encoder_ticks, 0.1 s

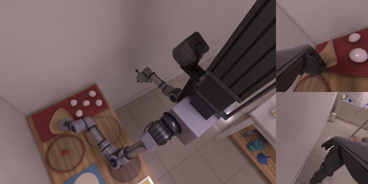R joints 23 -11 65 136 82 -68, 561 -170 824, 31 6 -95, -14 -98 -11, 96, tips 15 -12 123, 26 105 124, 5 106 125, -16 106 122, -40 102 103. L joints 5 38 86 14 -54 35, 515 574 949, 10 6 -99, -86 -50 -12, 0, tips 14 -39 125, 21 -51 126, 5 -50 126, -11 -40 63, -27 -38 57. Torso joints 567. Base. Camera -36 509 2242, 32 -35 -88, -61 -79 8
2309,1926,2788,3598,2976,1279,96,15,-12,123,26,105,124,5,106,125,-16,106,122,-40,102,103,2101,2479,3027,2210,1439,2447,0,14,-39,125,21,-51,126,5,-50,126,-11,-40,63,-27,-38,57,567,0,0,2048

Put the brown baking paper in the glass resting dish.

2309,1926,2788,3597,2976,1279,96,15,-12,123,26,105,124,5,106,125,-16,106,122,-40,102,103,2096,2486,3040,2215,1433,2453,0,16,-55,120,20,-41,122,5,-44,123,-11,-40,61,-27,-38,55,567,0,0,2048
